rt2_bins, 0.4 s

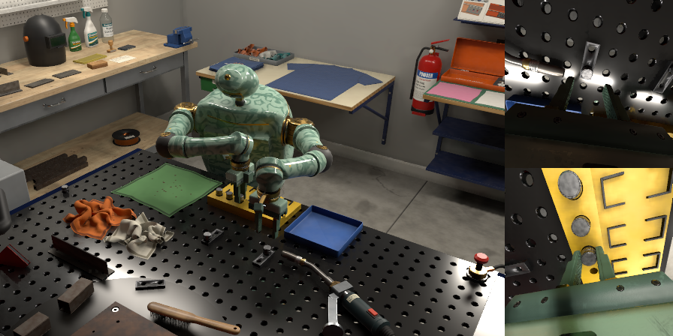R 451 112 58, 0 0 -100, -97 26 0, 25. L 673 280 96, 0 -1 -100, -27 -96 1, 50. Base. Camera 1964 664 1026, -84 -28 -47, -32 95 1

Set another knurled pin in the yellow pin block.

0 129 128 124 128 128 128 228 128 128 128 128 128 128 140 128 128 128
